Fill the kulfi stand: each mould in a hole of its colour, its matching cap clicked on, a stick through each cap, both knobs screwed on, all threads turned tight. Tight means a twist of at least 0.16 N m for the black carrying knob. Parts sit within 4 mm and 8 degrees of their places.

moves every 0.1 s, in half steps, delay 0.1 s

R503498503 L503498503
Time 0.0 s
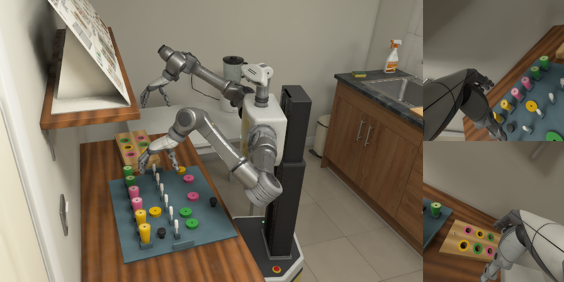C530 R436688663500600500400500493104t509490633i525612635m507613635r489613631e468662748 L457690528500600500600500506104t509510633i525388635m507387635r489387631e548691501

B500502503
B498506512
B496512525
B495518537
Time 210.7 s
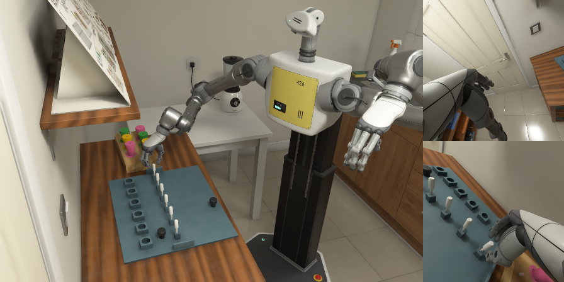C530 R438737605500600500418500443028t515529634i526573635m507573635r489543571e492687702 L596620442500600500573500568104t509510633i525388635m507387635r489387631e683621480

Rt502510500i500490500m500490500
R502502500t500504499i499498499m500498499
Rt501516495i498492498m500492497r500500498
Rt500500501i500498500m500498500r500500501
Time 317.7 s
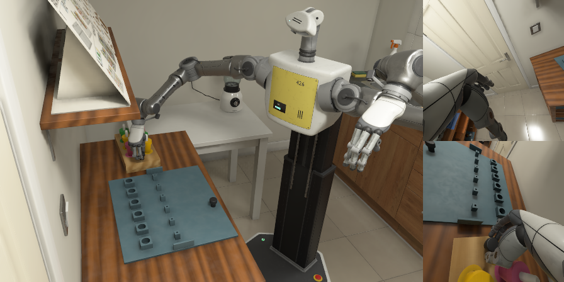C530 R419739633500597525498525403036t514525634i526577636m507577635r489546560e475656702 L596620442500600500573500568104t509510633i525388635m507387635r489387631e683621480

R508496502500388498500r500499506
R505496503500388498500r500500507
R505498503500390498500r500499506
R505498505500390498500
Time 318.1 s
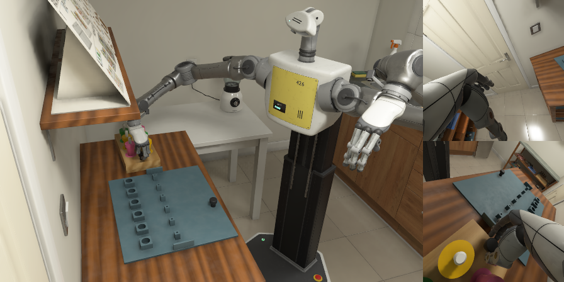C530 R419739633484597518563525426036t514525634i526577636m507577635r489545566e471659695 L596620442500600500573500568104t509510633i525388635m507387635r489387631e683621480

R503498505502390500500r500499503
R503498505502390500500t500501500i500498500
R503496505502408500500t501504500i500494500m500496500
R501496504502432500500t501508500m500493500
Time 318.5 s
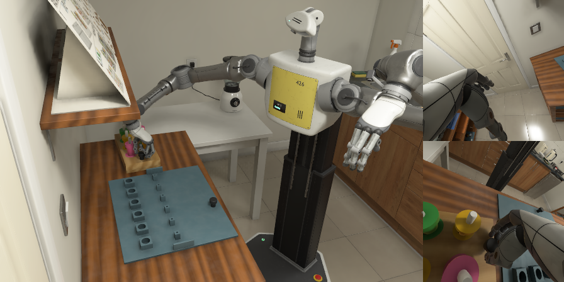C530 R419739633476597498597524504035t514525634i526576636m507577635r489543571e467660686 L596620442500600500573500568104t509510633i525388635m507387635r489387631e683621480

R501498504502462500500t501504500i500494499m500490500
Rt500499500i500499499m500496500
R502500500502516500500t500506499i499495499m500499499
R500500498502540500500t501514497i499494499m500498498r500500497
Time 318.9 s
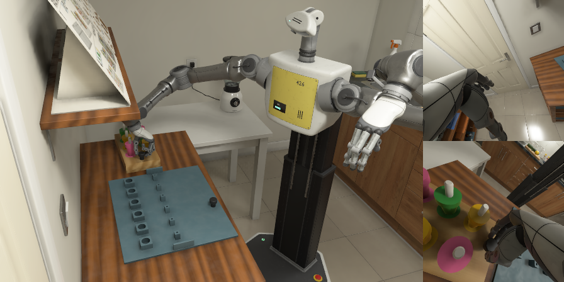C530 R420739633477597493593525527029t515526635i526571635m507571636r489544571e466660685 L596620442500600500573500568104t509510633i525388635m507387635r489387631e683621480

R500500498500570500500t501515497m500497498
R500500498500594500500t501514496i499493498m500495498r500500497e507498516
R500500498500606500500t501515496i498491498m499494498r500500497
R500500498498610500500t501516496m499493498r500500497
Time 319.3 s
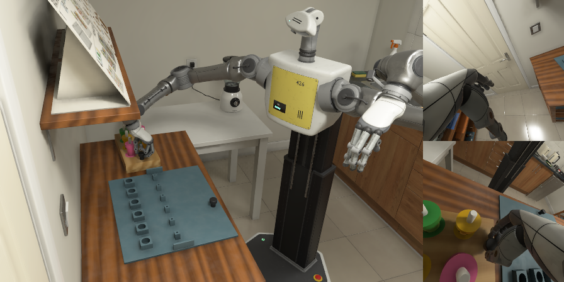C530 R419739633476597506595525481027t515528634i526571636m507572635r489544568e468661687 L596620442500600500573500568104t509510633i525388635m507387635r489387631e683621480

R498498500498610502500t502518495i498490498m499493498r500500497
R498500500498610502500t502519495m500493498r500501497
R498500502498610502500t501519495r500501497
R498500502500610502500t501518495r500501497
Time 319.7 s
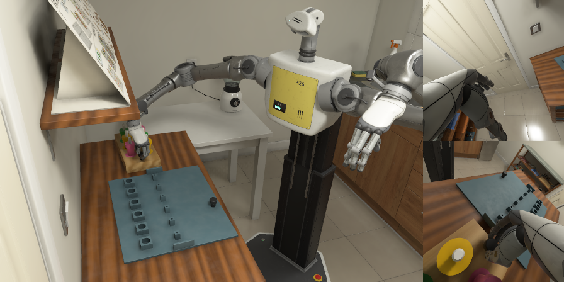C530 R419739633488597522550525417026t515528634i526571636m506571635r489544564e472659696 L596620442500600500573500568104t509510633i525388635m507387635r489387631e683621480

R497500503500610502500t501518495
R497500503500610502500t501518495r500501498
R499500506500610502500t501518495
R499500506500608502500t501518495r499502499
